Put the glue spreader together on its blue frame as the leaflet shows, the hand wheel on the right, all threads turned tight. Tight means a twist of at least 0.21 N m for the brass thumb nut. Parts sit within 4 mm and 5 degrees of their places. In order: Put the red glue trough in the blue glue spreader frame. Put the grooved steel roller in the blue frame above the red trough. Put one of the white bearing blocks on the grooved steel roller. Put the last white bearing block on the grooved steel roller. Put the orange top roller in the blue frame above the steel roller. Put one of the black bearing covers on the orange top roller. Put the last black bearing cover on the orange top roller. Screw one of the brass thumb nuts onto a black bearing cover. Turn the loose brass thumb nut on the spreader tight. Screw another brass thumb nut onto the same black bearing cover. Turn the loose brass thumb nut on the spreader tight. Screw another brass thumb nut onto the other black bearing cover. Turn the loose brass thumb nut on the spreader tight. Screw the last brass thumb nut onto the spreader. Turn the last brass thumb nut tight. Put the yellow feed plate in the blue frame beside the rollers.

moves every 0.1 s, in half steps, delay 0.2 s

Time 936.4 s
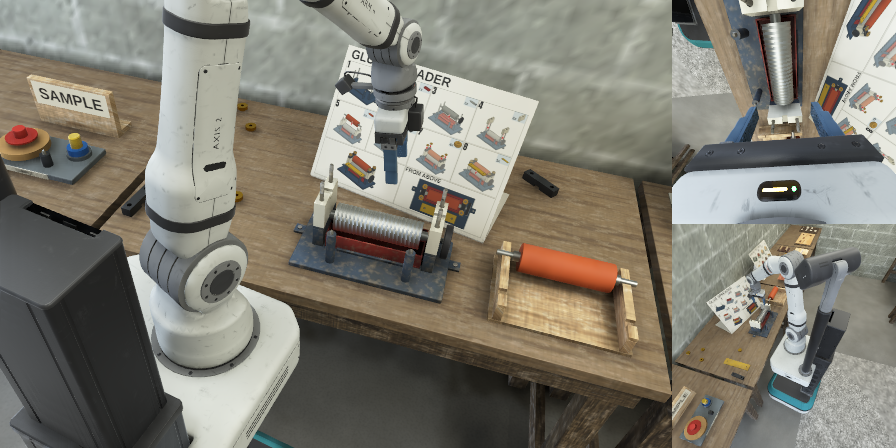C542 R534653453514599496528500596076e470545400

R612518470501500506500
R612520472501500506500
R610524472501500504500
R610526472503500505500
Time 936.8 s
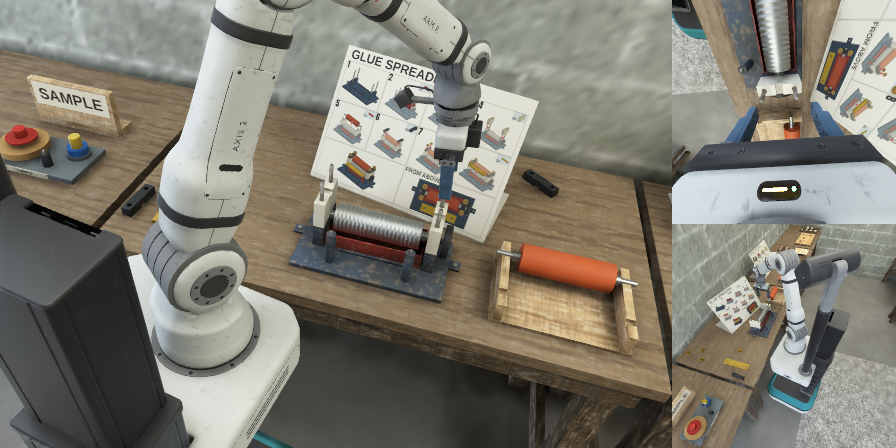C542 R556656448509600497528500596076e485550405

R610528472503500505500
R608532472501500504500
R606538473501500504500
R601546474501500504500
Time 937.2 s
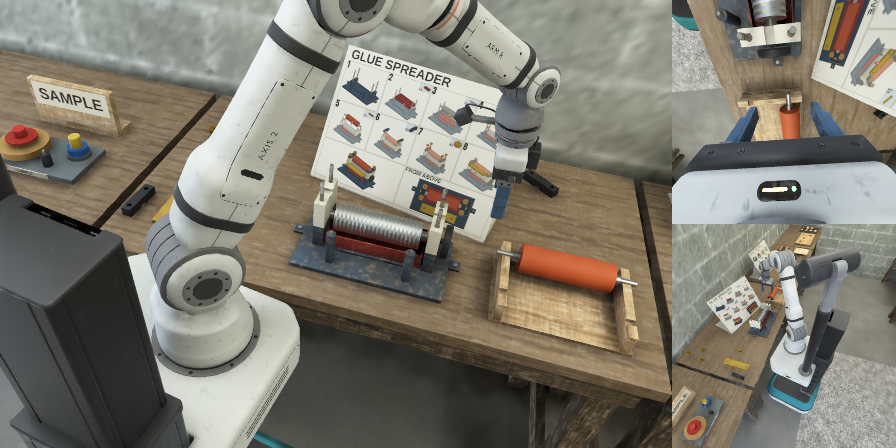C542 R582662442504600499528500596076e507561408

R595554475501500504500
R574558481
R550558488502500500500
R524548495
